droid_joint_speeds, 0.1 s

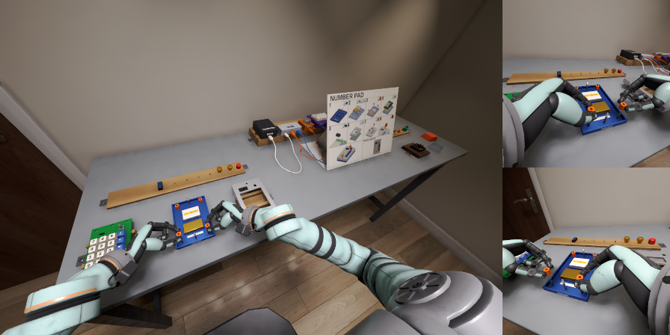R joints 19 37 -29 139 45 -71 100, 401 -49 50, 4 78 -62, 100 -5 0, 3, tips 13 27 104, 13 49 105, 5 37 61. L joints 25 42 -36 139 42 -69 108, 401 33 53, 2 -78 -62, -100 -3 0, 3, tips 13 -29 104, 13 -52 105, 6 -37 61. Torso joints 189. Base. Camera 173 -36 490, 63 -34 -70, -40 -91 8

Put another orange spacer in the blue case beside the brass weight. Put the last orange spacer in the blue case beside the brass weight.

[-0.05, -0.03, -0.04, 0.00, -0.09, 0.04, -0.03, 1.00, 0.000, 0.000, 0.000, 0.000, 0.000, 0.000, 0.000, 0.000, 0.000, -0.04, -0.03, -0.04, -0.05, -0.08, 0.07, -0.05, 0.99, 0.000, 0.000, 0.000, 0.000, 0.000, 0.000, 0.000, 0.000, 0.000, 0.000, 0.000, 0.000, 0.00]
